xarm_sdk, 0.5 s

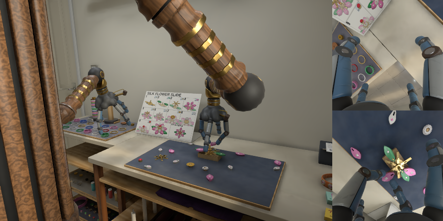R 692 -203 80, -1 0 -100, -14 99 0, 23, tips 0 -21 178, 132 0 168, 0 21 179, -131 0 169. L 582 354 144, 34 0 -94, 0 -100 0, 195, tips 0 110 179, 110 0 179, 0 -110 179, -110 0 179. Base. Camera -298 -603 470, 81 55 -21, 55 -83 -4
right.set_servo_cartesian([691.7, -202.9, 79.8, -179.9, -0.3, -172.0])
right.set_gripper_position(99)
right.move_thumb(0.0, -21.1, 178.2)
right.move_index(132.0, 0.0, 168.3)
right.move_middle(0.1, 21.2, 178.9)
right.move_ring(-130.9, 0.0, 168.9)
left.set_servo_cartesian([582.3, 354.0, 144.1, -179.9, -19.9, -0.1])
left.set_gripper_position(850)
left.move_thumb(0.0, 109.8, 178.8)
left.move_index(109.7, 0.0, 178.9)
left.move_middle(0.0, -109.8, 178.8)
left.move_ring(-109.8, 0.0, 178.8)
base.move(0.0, 0.0, 0.0)

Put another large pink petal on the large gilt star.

right.set_servo_cartesian([690.1, -203.0, 70.8, -180.0, -0.1, -172.8])
right.set_gripper_position(34)
right.move_thumb(0.0, -18.8, 177.1)
right.move_index(131.7, 0.0, 168.6)
right.move_middle(-0.2, 17.4, 177.0)
right.move_ring(-130.6, 0.0, 169.2)
left.set_servo_cartesian([582.4, 353.9, 144.1, -180.0, -19.9, 0.0])
base.move(-0.1, 0.0, 0.0)
